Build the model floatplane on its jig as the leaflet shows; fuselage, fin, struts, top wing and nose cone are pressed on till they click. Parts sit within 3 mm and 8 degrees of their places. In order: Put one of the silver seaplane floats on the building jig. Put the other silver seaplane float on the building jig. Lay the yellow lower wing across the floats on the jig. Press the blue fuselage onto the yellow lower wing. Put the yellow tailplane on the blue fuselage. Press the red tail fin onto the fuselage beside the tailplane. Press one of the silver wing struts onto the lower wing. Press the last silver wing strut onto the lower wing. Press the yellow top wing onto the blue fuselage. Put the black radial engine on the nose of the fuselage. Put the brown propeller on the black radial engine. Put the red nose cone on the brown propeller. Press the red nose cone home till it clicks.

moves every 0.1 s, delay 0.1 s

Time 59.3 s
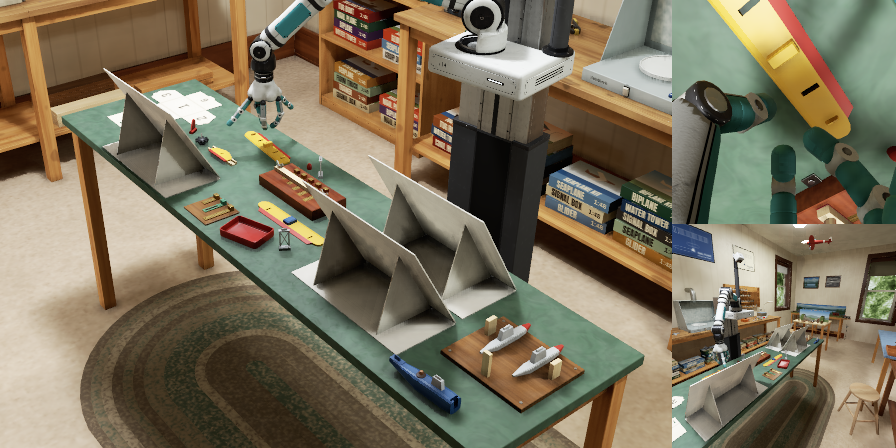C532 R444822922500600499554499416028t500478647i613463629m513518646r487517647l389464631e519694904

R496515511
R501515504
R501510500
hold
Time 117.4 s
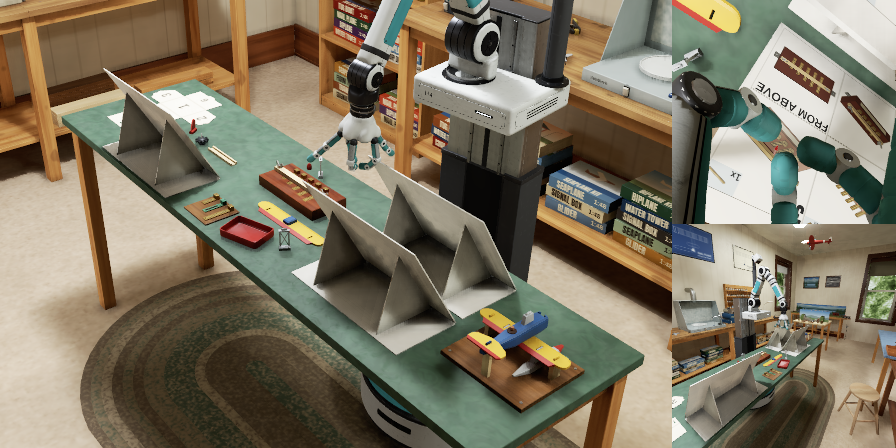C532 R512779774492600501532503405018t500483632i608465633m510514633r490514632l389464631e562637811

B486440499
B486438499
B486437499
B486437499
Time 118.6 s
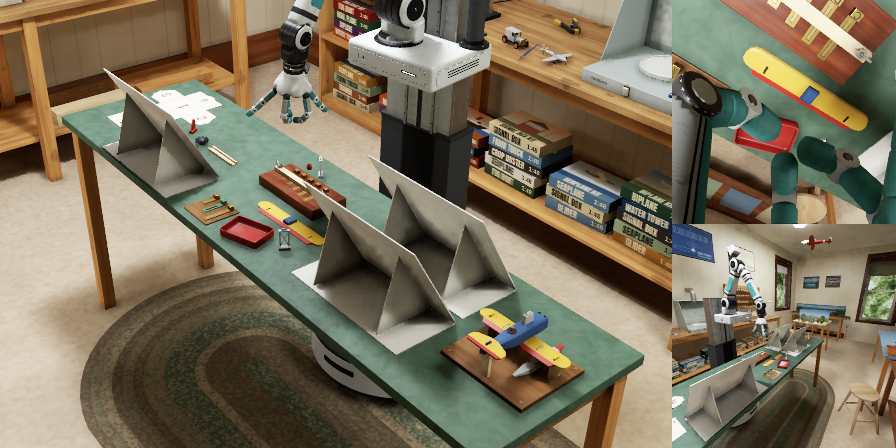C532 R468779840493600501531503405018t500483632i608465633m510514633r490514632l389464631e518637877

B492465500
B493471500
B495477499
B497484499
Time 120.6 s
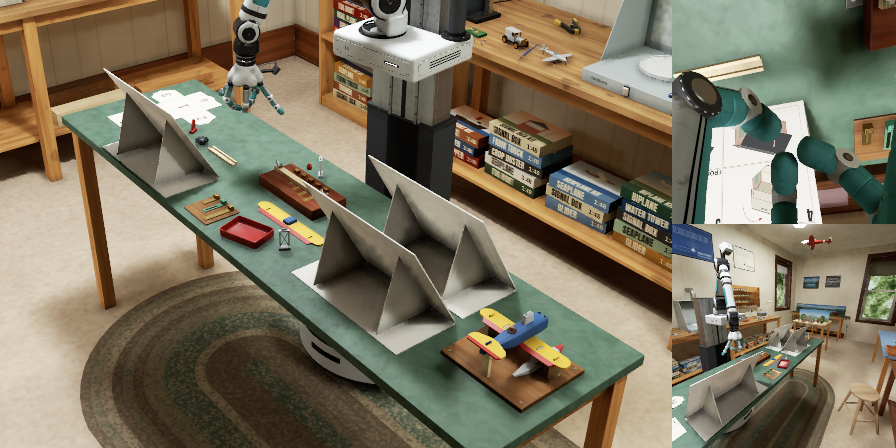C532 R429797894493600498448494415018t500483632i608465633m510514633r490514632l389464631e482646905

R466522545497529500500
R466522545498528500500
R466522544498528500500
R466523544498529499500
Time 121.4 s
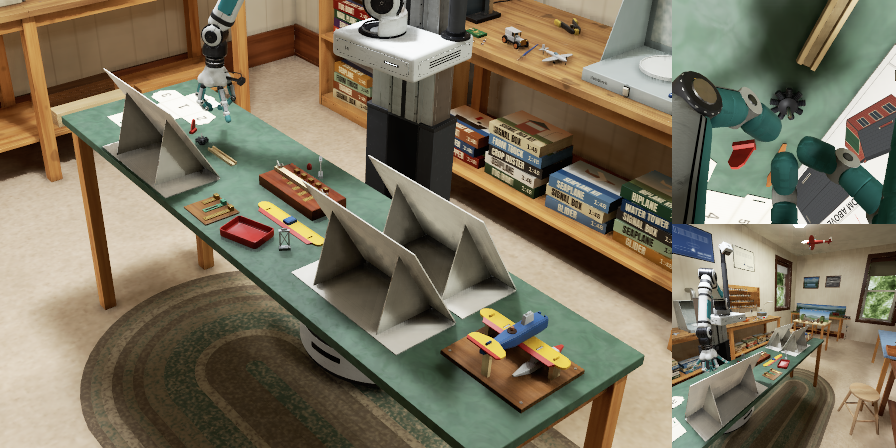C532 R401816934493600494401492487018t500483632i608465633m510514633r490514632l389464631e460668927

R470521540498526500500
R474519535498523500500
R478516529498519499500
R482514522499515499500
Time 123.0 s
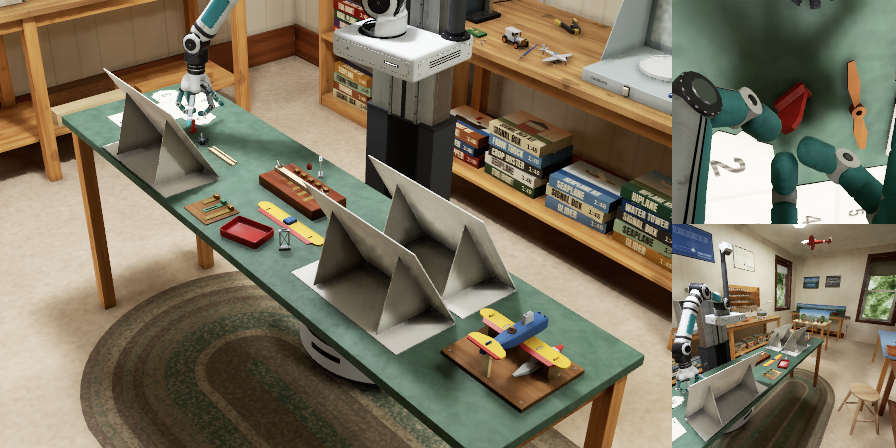C532 R383831956492599493408495538018t500483632i608465633m510514633r490514632l389464631e451693941

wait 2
R495509499500497501500
R492517500500494501500
R492521499500495500500
R493521497
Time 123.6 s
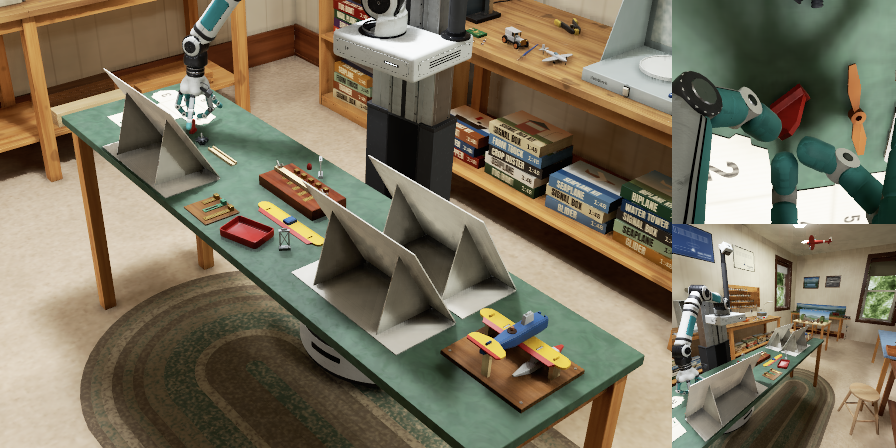C532 R381834956492599493406495534018t500483632i608465633m510514633r490514632l389464631e450697941

R496519496500499500500
R497517497
R498512498
R499508498
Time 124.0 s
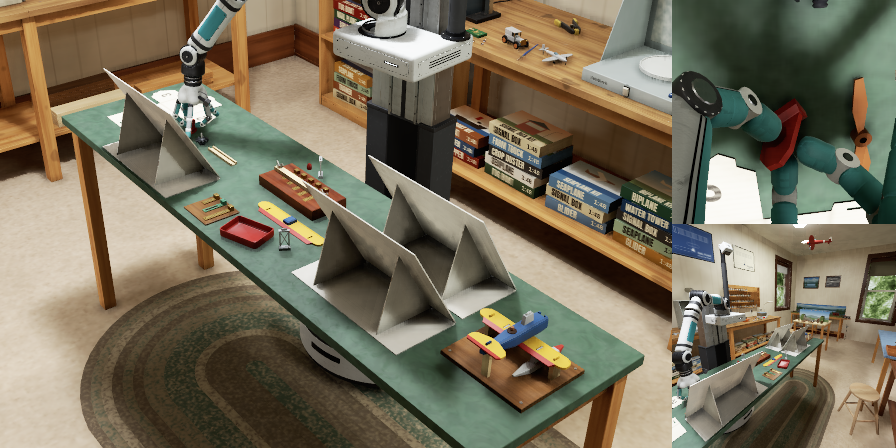C532 R379842956492599493405495531018t500483632i608465633m510514633r490514632l389464631e448705941

R499504499
hold
hold
hold
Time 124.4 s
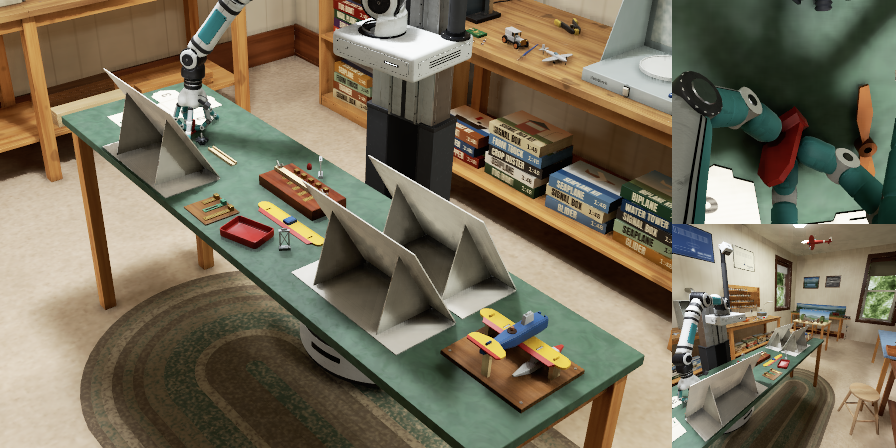C532 R379844955492599493405495531018t500483632i608465633m510514633r490514632l389464631e448707941

R499501499t500503500m498497499r501497500
Rt500505500m497495499r502496500
Rt500505500m497496500
Rt500505500m497496500r503496500
Rt500505500m497496500r503496500
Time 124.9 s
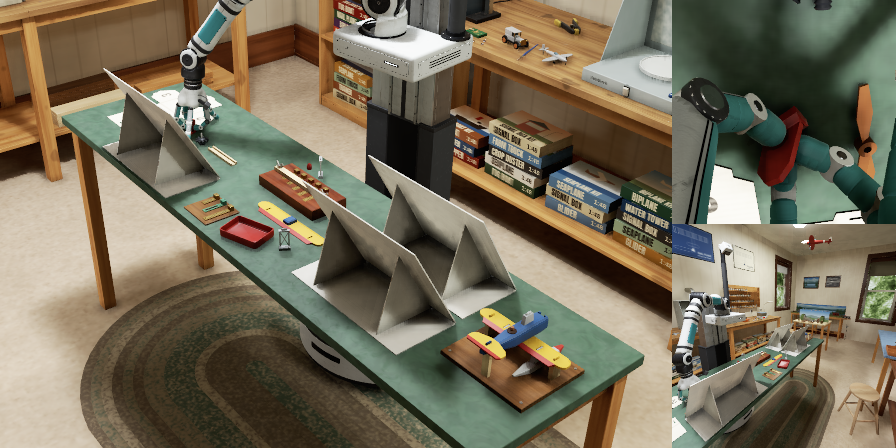C532 R379844955492599493405495531009t500488633i608465633m507510633r492511632l389464631e448707941

Rt500505500m497496500r503496500
Rt500500499m499500500r504496500
Rt500503497i504499497m497497497r503498497l499500499
Rt500507494i501500499m495494494r505495494l502501502
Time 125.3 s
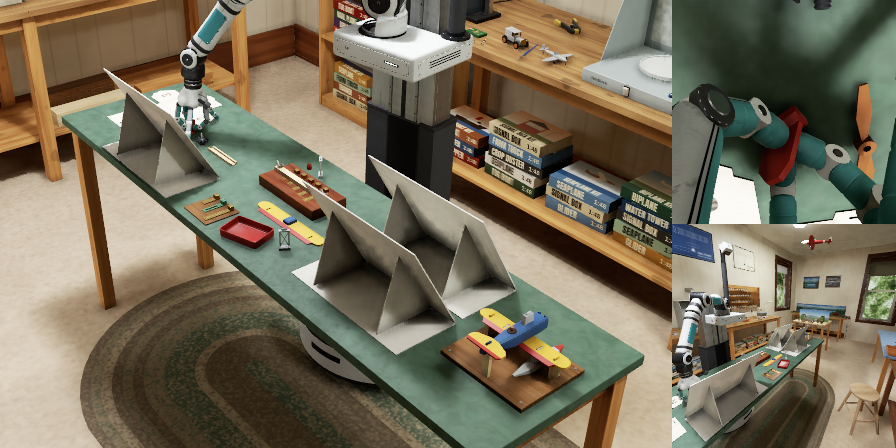C532 R379844956492599493405495531004t500490633i608465633m507508634r493508634l389464631e448707941

Rt500511491i497501502m493492491r506493491l505502505
Rt500510492i494502505r506493492l507502506
Ri494502505l507502506
Ri494502505r506493493l507502505
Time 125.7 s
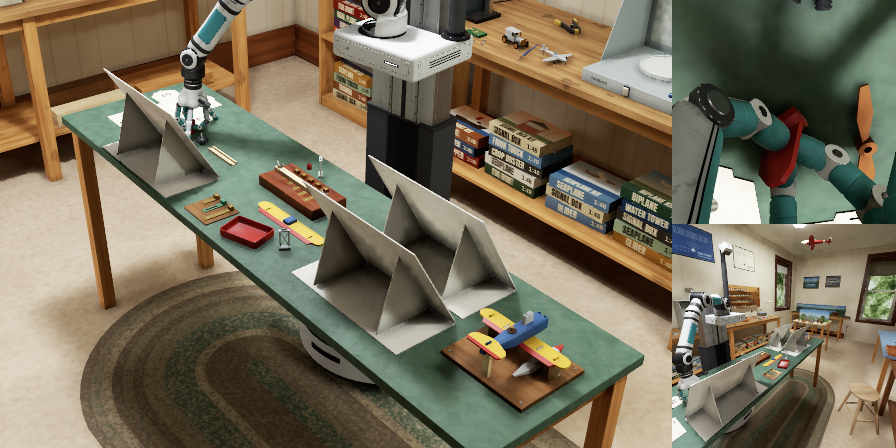C532 R379844956492599493405495531003t500491632i606466635m506507633r494508632l392465634e448707941

Ri494502504l507502505
hold
R500498499i497501502l506502504
R501490500i495501503l506502504
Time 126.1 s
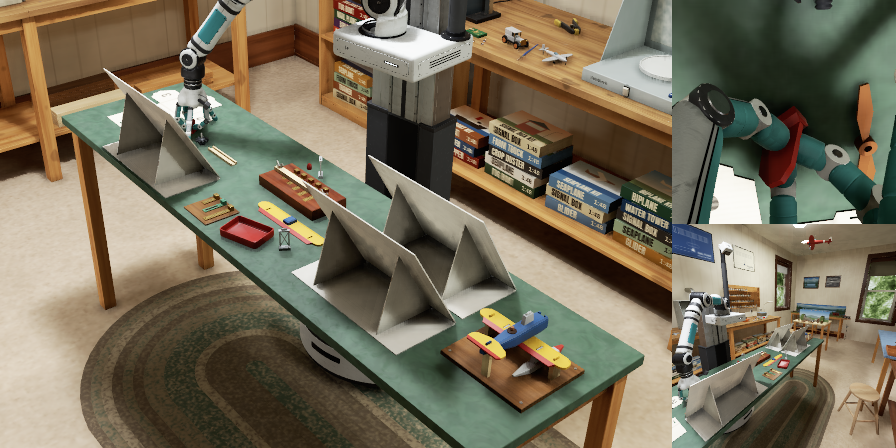C532 R379843956492599493405495531003t500491632i599468640m506507633r494508632l396466636e448707941

R502484498m494491492l506502504
R504484494500498501500l507502504
R508486486500495500500
R512484476501493499500i498501501l505502503
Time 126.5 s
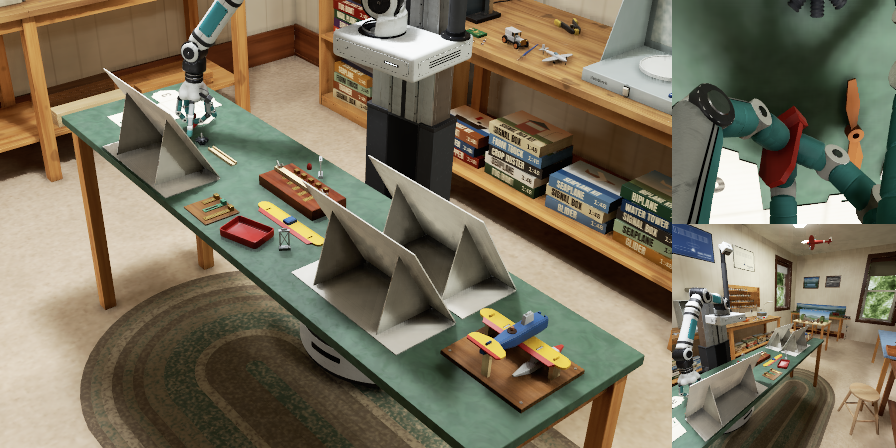C532 R381837954492599493405494529003t500491632i595469643m506507633r494508632l404469642e449700941

R515481466501490500500l504501502
R519479459501488500500
R522478456501486499500i498500501l503501501
R523478455501486499500
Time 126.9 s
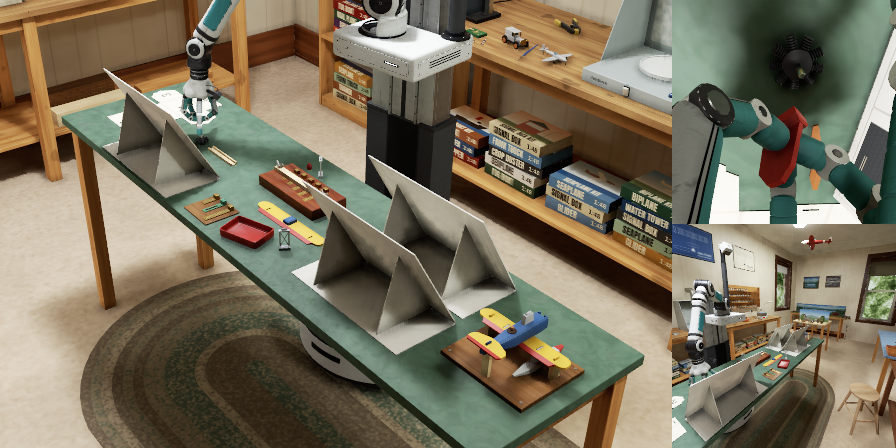C532 R389828939493600493401494514003t500491632i593470644m506507633r494508632l409470644e451687933

R523479454501486499500
R522479454501486499500
R522479454501486499500
R523479454501486499500
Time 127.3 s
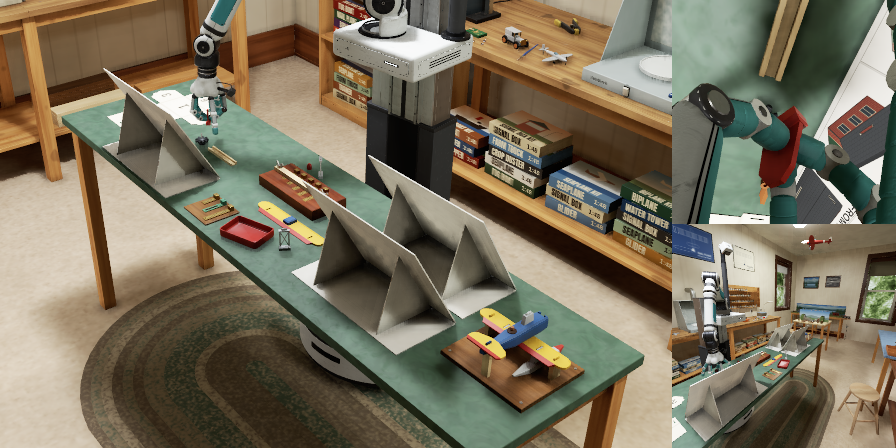C532 R399818920495600494400494492003t500491632i592470644m506507633r494508632l410471645e456674922

R523480453501486499500
R522480453501486499500
R522480454500486499500
R522481454500486499500
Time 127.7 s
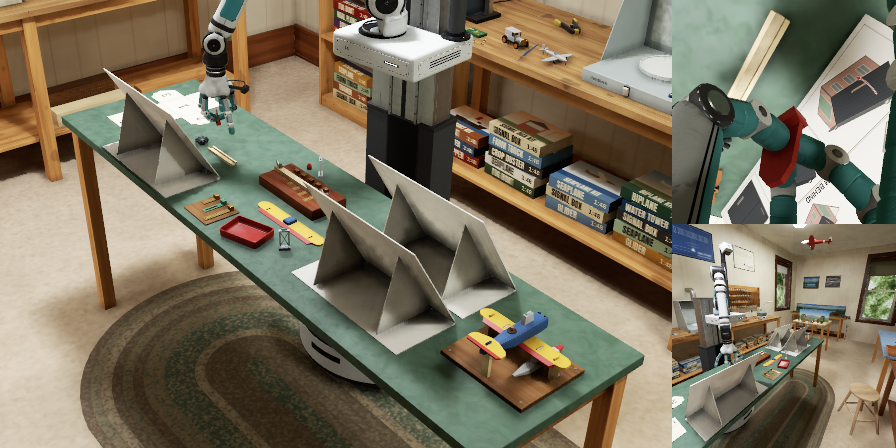C532 R410808900496600495404495471003t500491632i592470644m506507633r494508632l410471645e464663910

R522481453500486499500
R522481453500486499500
R523482453500486499500
R523482453500485499500t500509493i500501500m495491492r507492492l501500500
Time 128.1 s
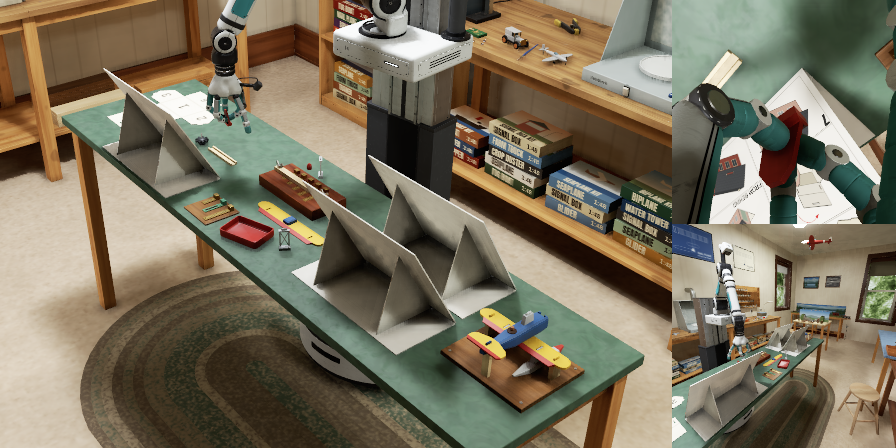C532 R420799880498600495413496452003t500491632i592470644m506507633r494508632l410471645e473655900

R522482453500485498500
R522483453500486498500
R521484455500487499500
R519485460500488499500
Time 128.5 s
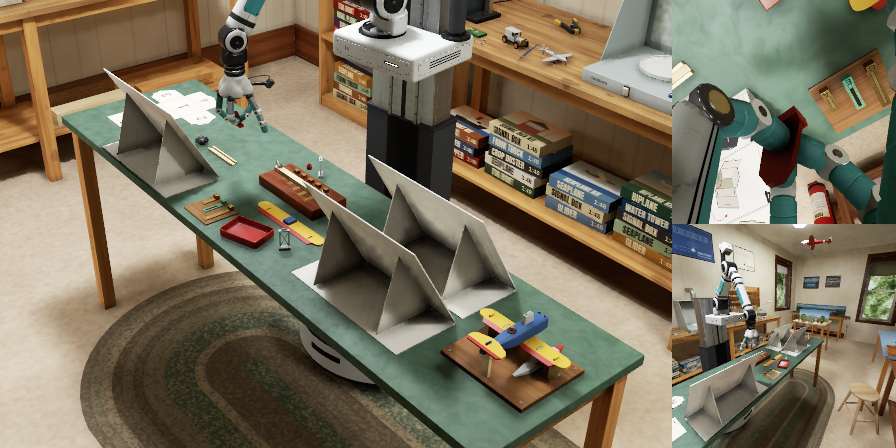C532 R430791860501600495425497434003t500491632i592471644m506507633r494508632l411471645e482651892

R515488466500489499500i499500500
R512491472500491499500
R508494481499495499500
R503498492i498500501
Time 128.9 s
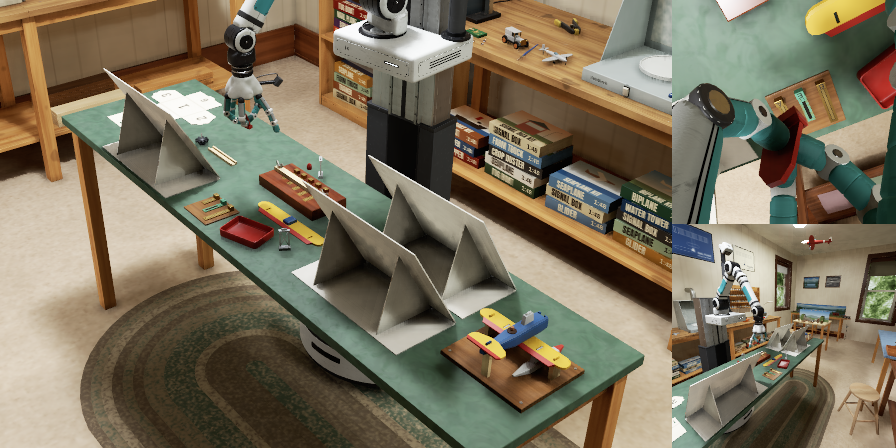C532 R437786846502600496436498423003t500491632i591471645m506507633r494508632l411471645e488649887

R499501498500499500500
hold
R499502499500500500500
B500502500
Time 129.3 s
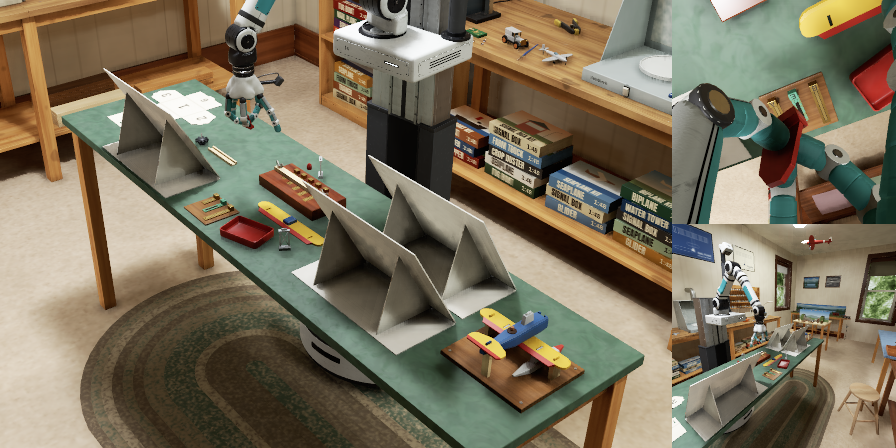C532 R438785845502600496437498423003t500491632i589471645m506507633r494508632l411471645e489648886

B501507500
B502515500
B503523500
B504530500
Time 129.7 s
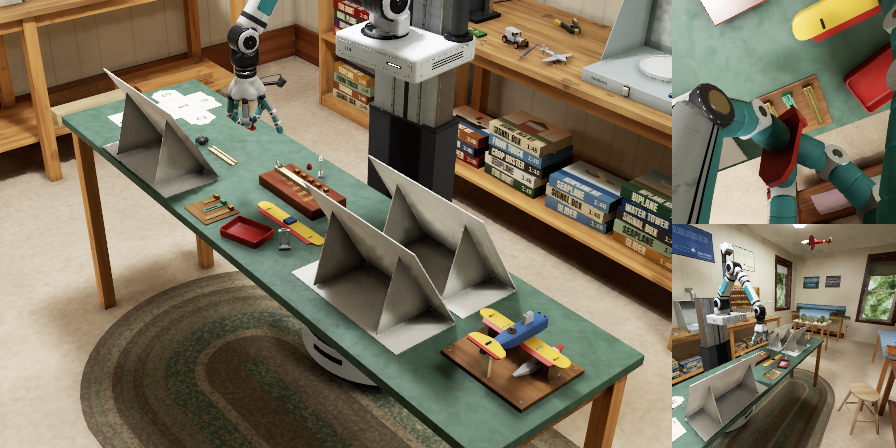C532 R440785842502600496436498423003t500491632i589471646m506507633r494508632l411471645e491648884

B506537500
B507544500
B507550500
B507555500
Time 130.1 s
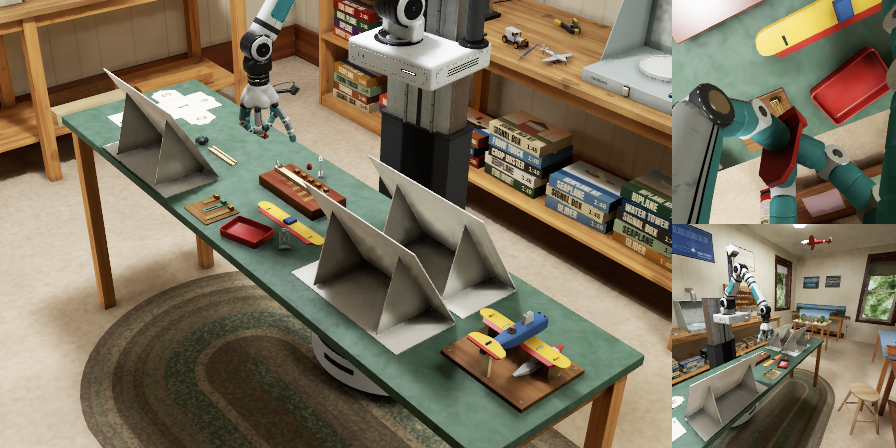C532 R451785828502600496436498423003t500491632i589471646m506507633r494508632l411471645e501648871

B508560500
Rm496490492r507492491 B509564501
B510567501
B510569500
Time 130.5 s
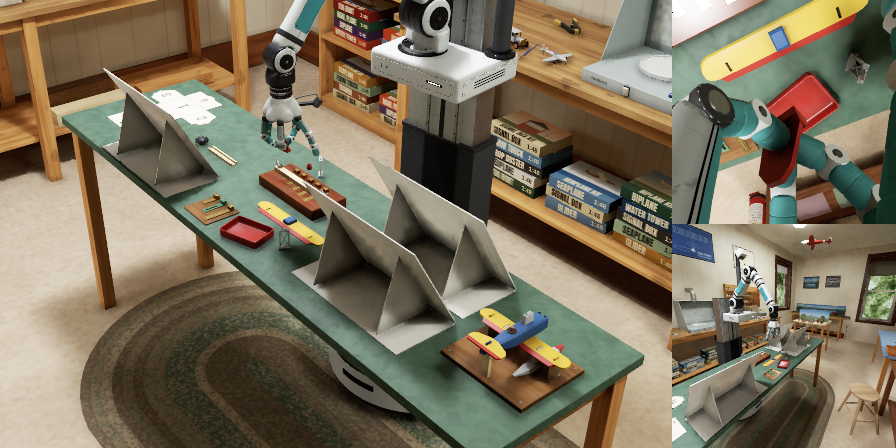C532 R468785807502600496437498423003t500491632i589471646m506507633r494508632l411471645e517648851

B510570500
B510570500
B510570500
B510569500
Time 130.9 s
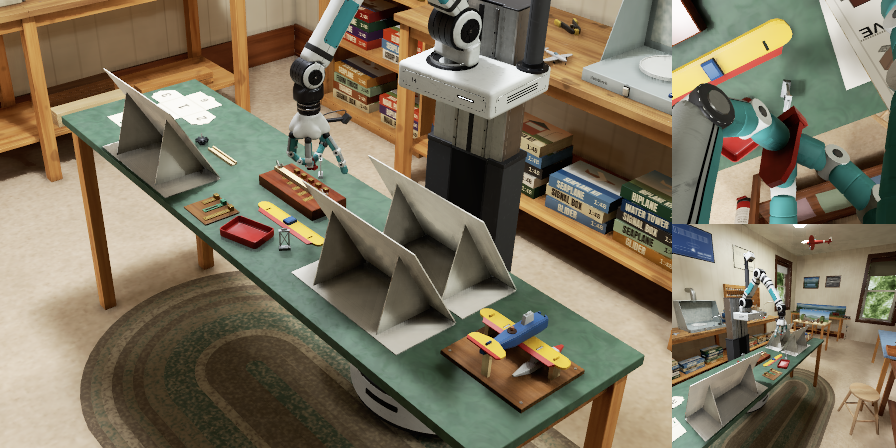C532 R487785783502600496437498423003t500491632i589471646m506507633r494508632l411471645e536648826

B509567501
B509564501
B508560500
B508555500
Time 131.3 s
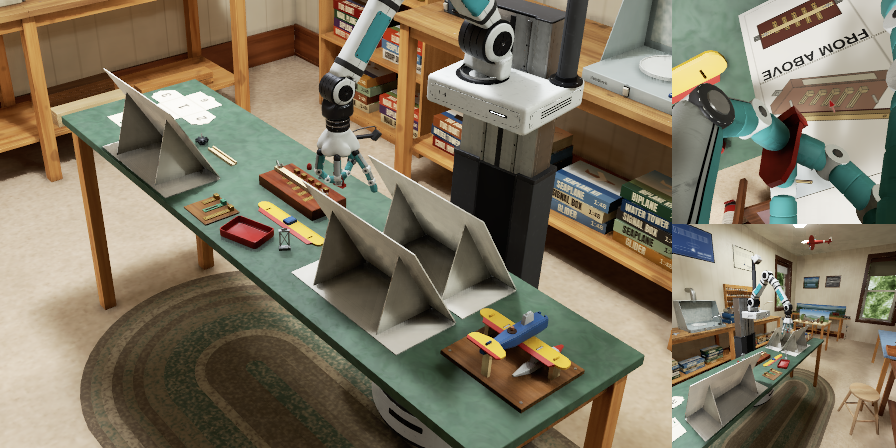C532 R505785759502600496437498423003t500491632i589471646m506507633r494508632l411471645e554648803

B507549500
B506543500
B505537500
B504531500
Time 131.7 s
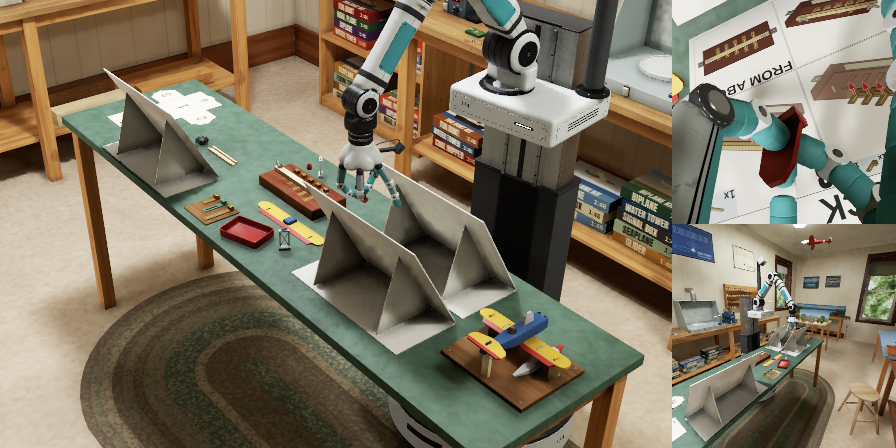C532 R518785743502600496437498423003t500491632i589471646m506507633r494508632l411471645e568648786

B503523500
B502515500
B502507500
hold
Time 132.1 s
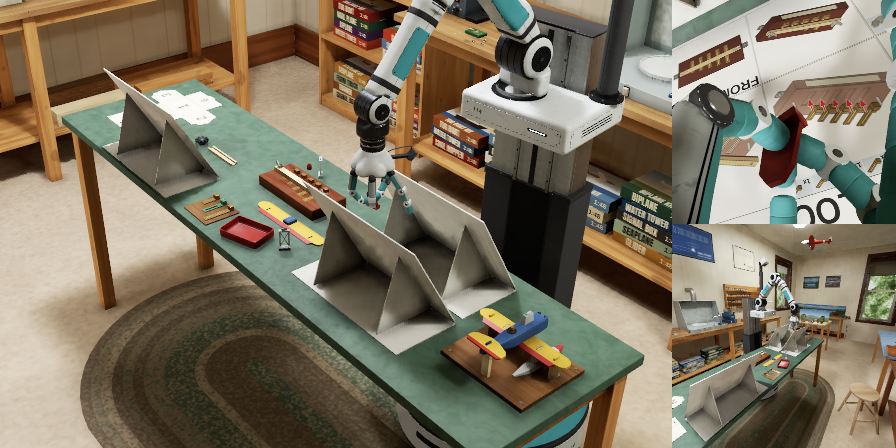C532 R524785736502600496437498423003t500491632i589471646m506507633r494508632l411471645e574648777

hold
hold
hold
R507501489500497500500
